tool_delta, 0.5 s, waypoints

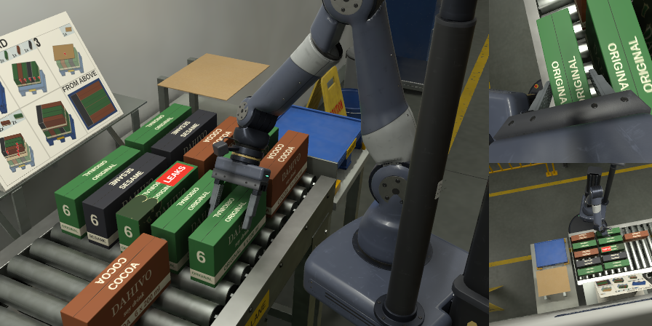R -28 741 994, -25 83 -50, -89 0 46, 71. Base. Camera 1699, 0 52 85, 100 0 0

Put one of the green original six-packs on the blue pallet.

R498500502500500500462 B500500500
